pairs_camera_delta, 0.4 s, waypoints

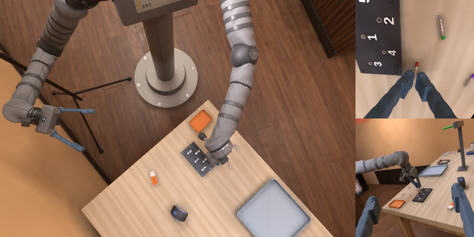R -332 42 797, 96 27 3, -27 96 -3, 124. L 185 190 1002, 17 39 91, 83 -56 9, 4. Camera 1053, 0 -15 -99

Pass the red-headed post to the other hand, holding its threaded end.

R: position x=+0 y=+0 z=+0 | L: position x=+7 y=+13 z=+14 rotation rx=-0.5 ry=+0.6 rz=-0.5 grip=+3
